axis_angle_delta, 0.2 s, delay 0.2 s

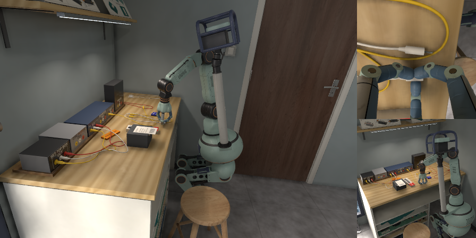R 304 192 10, 0 -8 -100, -83 55 -4, 7, tips 0 -12 131, 6 -1 133, -16 8 133. Base. Camera 155 1435 569, 4 -92 -39, -99 -7 7

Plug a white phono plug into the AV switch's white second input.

position: -0.3 2.6 -0.4; rotation: 0.03 0.01 -1.00 11.3; gripper: 0.0; thumb: 0.0 0.6 -0.4; index: -1.4 -0.4 -1.1; middle: 1.6 -0.8 -1.1
base: 0.0 0.0 0.0
